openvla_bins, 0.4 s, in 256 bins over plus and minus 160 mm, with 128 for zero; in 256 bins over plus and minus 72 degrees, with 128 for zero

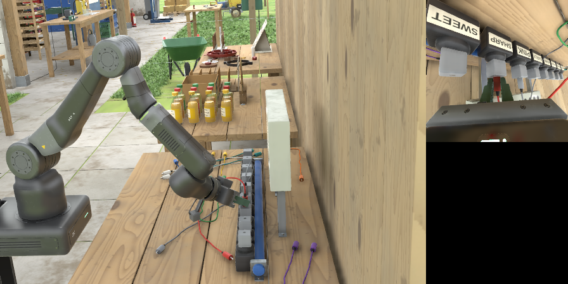R 88 176 1636, 72 32 62, -58 -21 79, 14. Base. Camera 794, -7 -95 -31

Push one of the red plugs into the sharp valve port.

128 128 128 128 128 128 66 128 128 128
